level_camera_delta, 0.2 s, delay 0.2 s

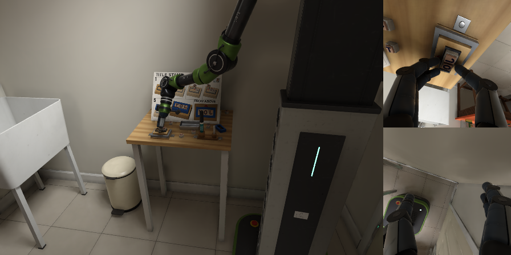R 779 488 1243, 9 94 33, 96 -17 22, 126, tips 0 -75 146, 12 74 147, -12 74 147. L -190 602 1123, -29 95 8, 5 10 -99, 27, tips 0 23 145, 12 -22 147, -12 -20 146. Base. Camera 652, -2 48 88, 100 3 0

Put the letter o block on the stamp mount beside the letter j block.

R500500500500500500500i500500500m500500500 L500492500500500500503t500501500i500499500m500498501 B500500500
